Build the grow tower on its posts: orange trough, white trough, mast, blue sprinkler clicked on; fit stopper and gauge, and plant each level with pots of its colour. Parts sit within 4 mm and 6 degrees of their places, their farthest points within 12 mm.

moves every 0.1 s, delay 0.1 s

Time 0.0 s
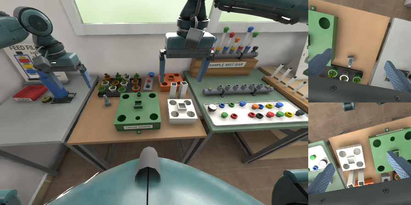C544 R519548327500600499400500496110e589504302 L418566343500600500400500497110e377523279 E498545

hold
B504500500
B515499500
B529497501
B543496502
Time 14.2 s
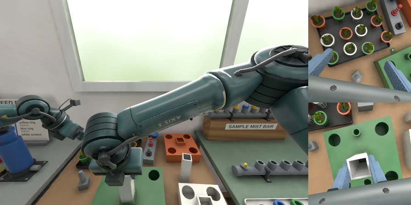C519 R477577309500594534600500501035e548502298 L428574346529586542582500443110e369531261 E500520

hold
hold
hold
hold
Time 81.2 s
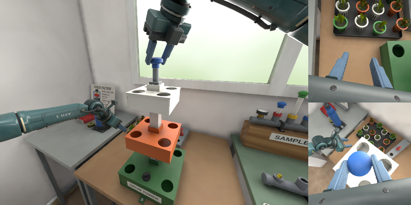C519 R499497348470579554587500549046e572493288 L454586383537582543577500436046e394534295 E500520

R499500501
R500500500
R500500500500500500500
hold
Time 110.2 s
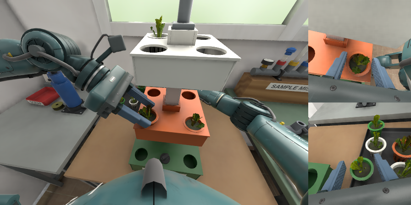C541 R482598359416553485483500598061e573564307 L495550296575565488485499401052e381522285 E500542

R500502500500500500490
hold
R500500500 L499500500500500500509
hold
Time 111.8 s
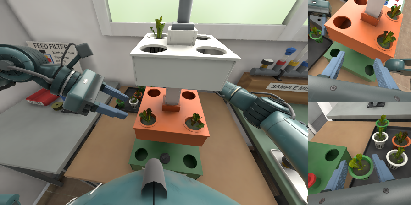C541 R503586358419553473468500595052e582557307 L476555310575565512516499401061e369527267 E500542

R549479488499487500500 L482524547500482500500
R548483480499487499500 L482524545500482500500
R545486473500486500500e524490489 L482524543500482500500
R540492464500486500500 L482523542501482500500
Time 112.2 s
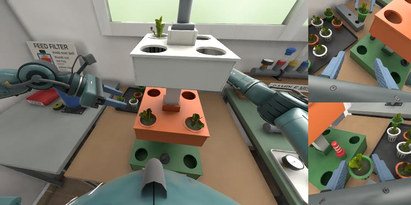C541 R524577353426553459452500588052e590552305 L468566330569565531542499409061e369530268 E500542

R534497457500487500500 L482522540501482500500
R529501453499491500500 L482521538500481500500
R525503451499495500500 L483520538500481500500
R515504449499499500500 L484520537500482501500e509500517
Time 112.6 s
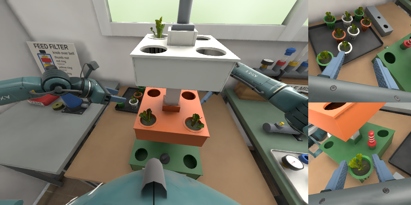C541 R540574335434553447437500578052e604552295 L460576348558565550566500424061e371532272 E500542

R504505448500503500500 L484519536500482501500
R492505449500507500500 L485517533500483500500
R483505450499510500500 L487516529500485500500
R478504452499511500500 L490512522500488500500
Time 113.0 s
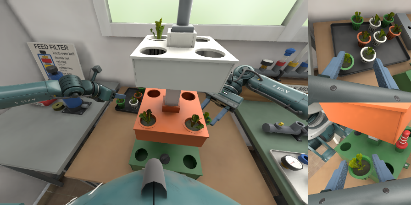C541 R542577313432553450440500580052e619552277 L453585364542565563583500445061e375535279 E500542

R476505453499511500500 L493508515500492500500
R476504457499511501500 L496503508500496500500
R478503463500510501500
R482503471500508500500
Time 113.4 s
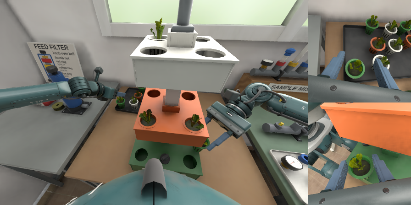C541 R533578293425553461454500589052e627549262 L450589371534565568590500456061e377537283 E500542

R487502480499506500500
R493501490
hold
hold
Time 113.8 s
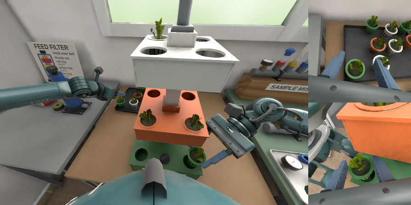C541 R527579284422553468462501593052e629547256 L450589371534565568590500456061e378537283 E500542

hold
R498510502 L500508500
R496521505501500499500 L500517500
R497526504 L500523500
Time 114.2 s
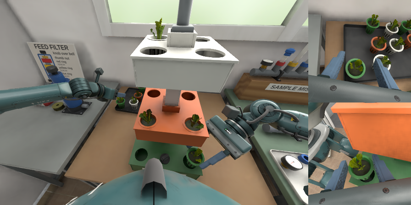C541 R526582285422553468462501593052e629548256 L450591371533565568590500456061e378538283 E500542

R499527501 L500522500e502509502
R500522500 L500519500e502504503
R500514500e500501502 L500514500e502504502
R500506500 L500507500
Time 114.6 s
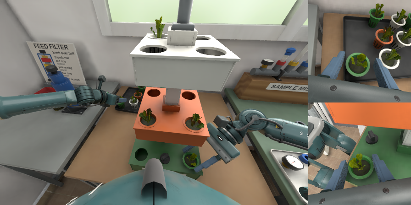C541 R526592285422554468462500593052e628551258 L450599371533565568590500456061e378540284 E500542

L500502500500501500490
L500501500500500501500
R500500500500500500509
R500499500
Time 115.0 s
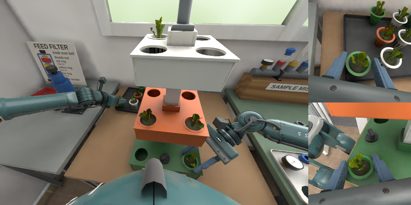C541 R526593285422554468462500593053e628551258 L450601371533565568590501456053e379542284 E500542

hold
hold
R501499501 L500499499
R505497503500501500500 L501494498500502499500
R510494505 L502488495500505499500
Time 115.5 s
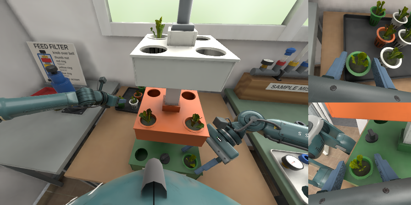C541 R526593285422554468462500593061e628551258 L450601371533565568590501456052e379542284 E500542

R516492511500502500500 L506483487500510500500
R519490520500504501500 L509481478500514501500
R515491531499505501500 L513482471500516500500
R506492541499505501500 L515483466500517500500
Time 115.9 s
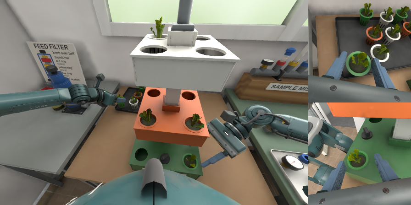C541 R532589290421553471466500594061e629548255 L452594365542566563583501444052e376537281 E500542

R497493548500506501500 L516485464500518500500
R491493551500506502500 L516487463500519500500e493491486
R486495552500506501500e483511535 L516490463500519500500e495494487
R483496551500506500500 L517491464500518500500
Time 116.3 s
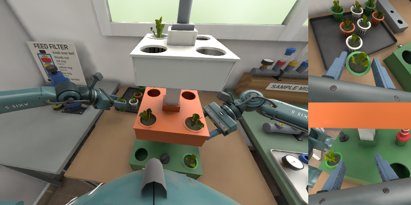C541 R532586311417551477474500596061e625552265 L459587350558566549564500423052e372532274 E500542

R482498550500507499500 L516492464500518500500
R481501550500507499500 L516493464500519500500
R481501551501507498500 L516492464499519500500
R481502551501506498500 L515491464500519500500
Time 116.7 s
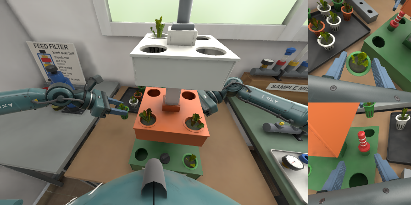C541 R525585333416552485483501598061e615556281 L466583333569565531541500409052e370533270 E500542

R481502550501506498500 L515491464500519500500
R481503550501507497500 L515492464500518500500
R482503551501507497500e465495529 L515494466500518500500
R482504550501507497500e462492529 L514496468500518500500
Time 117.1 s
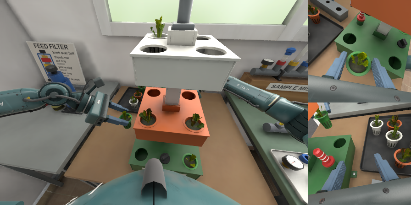C541 R516586355417555492492501600061e602557295 L472579317575565510514500401052e369534269 E500542

R483504546501507497500 L515498469499518500500e504498510
R485503541500506498500 L515500470499518500500e507499514
R489502532501504498500 L516502471500519500500e509500517
R492502522501503498500 L515503472500518500500e509501517
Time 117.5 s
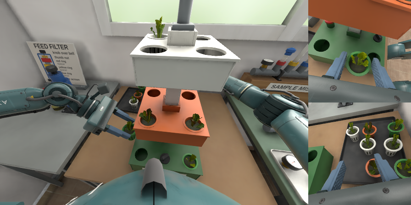C541 R509587375418557500500501600061e584554307 L479578304575565489486499401052e372534274 E500542

R497501512 L514502474500516500500e512501518
R499500504 L512502478500515500500e511501517
L509502484500512499500e509502513
L506501489500508500500
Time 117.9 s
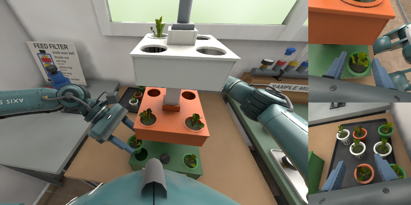C541 R507587381419559502503500600061e577552310 L485579292570565470461499408052e376534281 E500542

L503500494
L501500498
hold
hold
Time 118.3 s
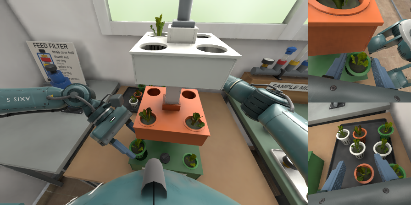C541 R507586381419559502503500600061e578552310 L486579289567565465455499411052e378533284 E500542

R501508500 L503510502
R501516500 L505521504
R501522500 L504526503
R501523500 L501526501
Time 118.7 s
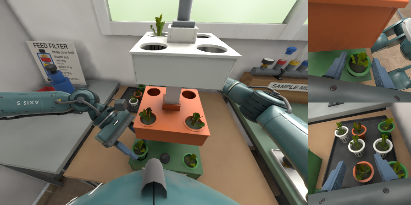C541 R507591381419559502503500600061e577554309 L488585290568565465455499411052e379535285 E500542

R500520500500501500500 L500521500
R499515500 L500515500
R500507500 L500507500
R500502500500500500490
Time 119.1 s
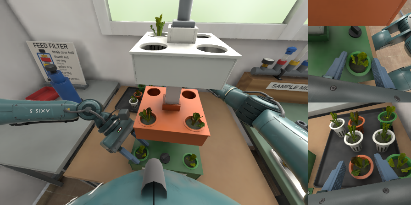C541 R507599381419559503504500600061e576558309 L488593290568565465455499411052e380539287 E500542

R500500500 L499500500500500500500
L500500500500500500509
hold
L500499500
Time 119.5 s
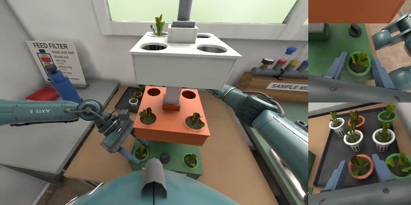C541 R507599381419559503504500600053e576558309 L488593290568565465455499411057e380540287 E500542

hold
R500498500 L499499500
R502491498 L496497502500499500500
R504482494 L491494506500496500500
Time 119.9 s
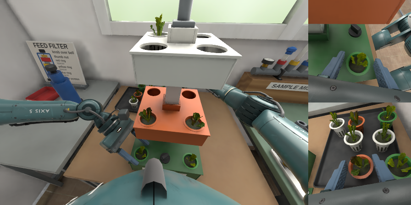C541 R507598381419559503504500600053e576558309 L487592290568565465455499411061e380540286 E500542

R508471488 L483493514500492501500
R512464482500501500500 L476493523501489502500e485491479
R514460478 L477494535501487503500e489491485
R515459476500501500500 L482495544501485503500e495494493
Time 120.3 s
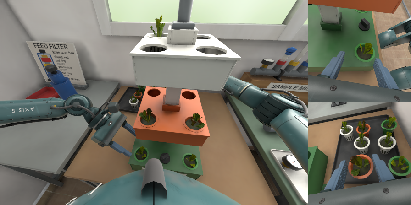C541 R511586375419559504505500600053e586555306 L479590298570566475467499406061e375538280 E500542

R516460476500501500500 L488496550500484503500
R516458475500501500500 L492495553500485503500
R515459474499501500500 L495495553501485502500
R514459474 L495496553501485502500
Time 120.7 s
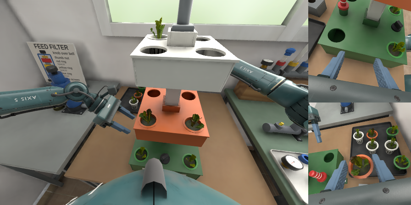C541 R518568364420559506507500600053e600547299 L475589320571570491490498401061e375537280 E500542

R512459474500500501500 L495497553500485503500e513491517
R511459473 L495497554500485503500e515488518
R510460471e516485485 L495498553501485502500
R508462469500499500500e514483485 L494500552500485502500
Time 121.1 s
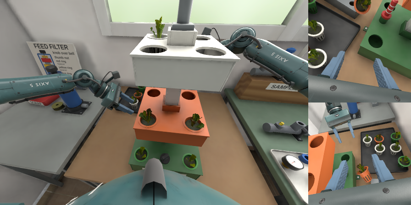C541 R523549352419559506508500600051e610540292 L473587344568573508513499401061e381532287 E500542

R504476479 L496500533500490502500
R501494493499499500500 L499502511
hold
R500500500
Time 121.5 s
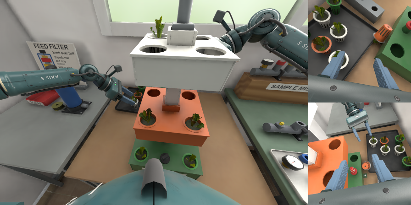C541 R525541345419559505507501600051e614536287 L471587355565574515524499403061e386531292 E500542

L500500499
L500500500
R500503502497503498500
R500506504494506496500
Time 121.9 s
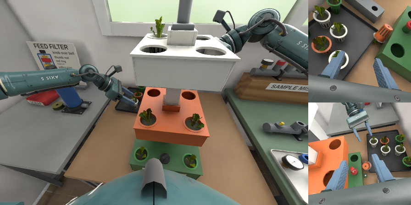C541 R525542345419559505507501600051e614536287 L471587355565574516524499403061e386531292 E500542

R500509506491508495500
R499513507489509494500
R498516507488510493500
R497518506488511493500
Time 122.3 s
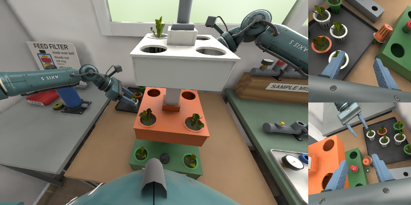C541 R525546348425566506520514597051e612534289 L471587355565574515524499403061e386531292 E500542

R495520505488512493500
R494521504488512493500
R494521503488511493500
R493522503487511493500
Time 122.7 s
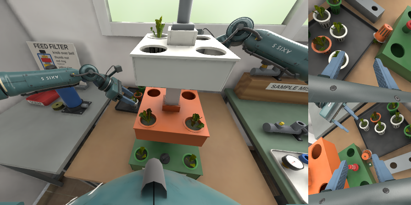C541 R523555350434575505539529588051e609532293 L472587355565574515524499403061e386531292 E500542

R492524502487511493500
R491524501488511493500
R491524500488511493500
R491524500488511493500
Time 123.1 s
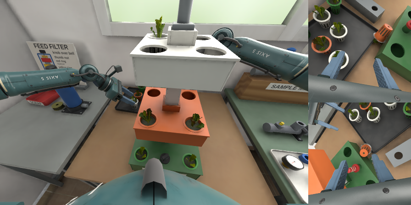C541 R519565350443582500556539573051e603532297 L472587355565574515524499403061e386531292 E500542

R491525499488511492500
R491524499487511493500
R491523498487511493500e483498511
R491522497488511493500
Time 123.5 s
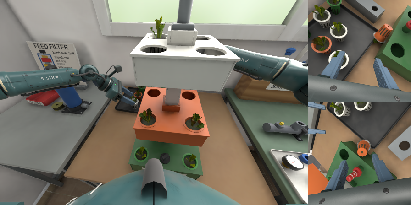C541 R515576350451587492571545554051e597533302 L472587355565574515524499403061e386531292 E500542

R491520497488511493500
R492520497488511493500
R492519496488511493500
R493517496488510493500
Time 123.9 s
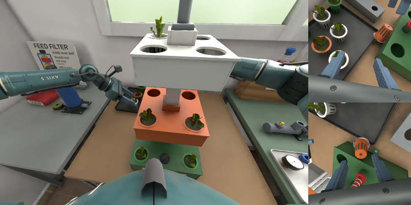C541 R511585348459590483584544532051e590533306 L472587355565574515524499403061e386531292 E500542

R494515496488510494500
R496512496490509494500
R497508497493507495500
R498504498495504497500
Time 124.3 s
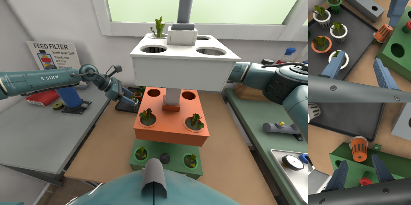C541 R509591347465590474591540513051e583535309 L472587355565574515524499403061e386531292 E500542

R500502499497502499500
hold
R500500500
hold
R499501500
R497507499499500500500
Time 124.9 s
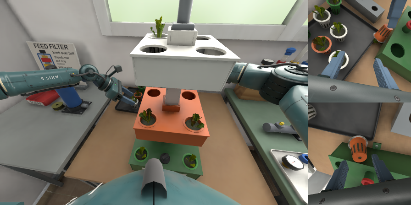C541 R509592346465589471592538508051e581535310 L472587355565574515524499403061e386531292 E500542

R495514499498499501500
R494516499
R494514499
R495511500
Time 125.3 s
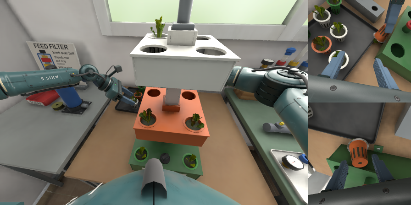C541 R507597346465588469592539508051e579538310 L472588355565574515524499403061e386531292 E500542

R497508500500500500497
R498505500
hold
R500500500500500500497
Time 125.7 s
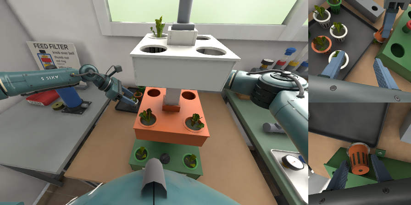C541 R505601346465588469592539508048e578540311 L472587355565574515524499403061e386531292 E500542

hold
R500499500500500500497
R500497500 L501498500
R501489502500500500497 L503490499499500498500
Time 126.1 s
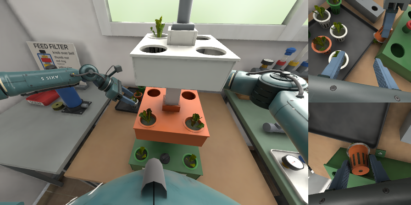C541 R505601346465588469592539508042e578540311 L472587355565574515524499403061e386531292 E500542

R502480504501500501500 L506481499499500495500
R501476506504499505497 L509475499497500490500
R500476506507498509500 L511472500496500485500
R499477507509498512497 L512472502495500483500
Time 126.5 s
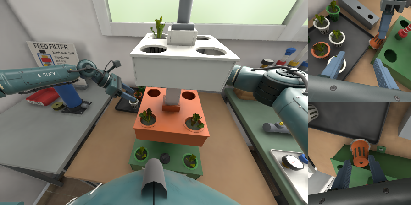C541 R506593347462588471590542510036e580537311 L474580355571569514524495403061e385531292 E500542

R498478508511498513500 L513472503495500482500
R498480508511498513497 L514472504495500482500
R498480507511498514500 L514473505495500482500
R498480507511498514497 L513474506495499482500
